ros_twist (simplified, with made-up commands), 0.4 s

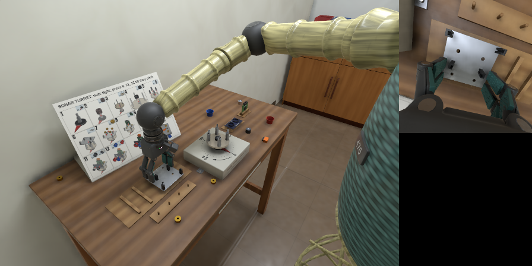R 699 -149 36, 0 0 -100, 26 97 0, 86. Base. Camera 334 357 648, 30 -75 -59, -93 -37 0

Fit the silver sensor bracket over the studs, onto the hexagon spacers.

twist: {linear: {x: 0.000, y: -0.001, z: -0.002}, angular: {x: 0.00, y: 0.00, z: 0.00}}
gripper: {position: 0.046}
cmd_vel: {linear: {x: 0.000, y: 0.000}, angular: {z: 0.000}}
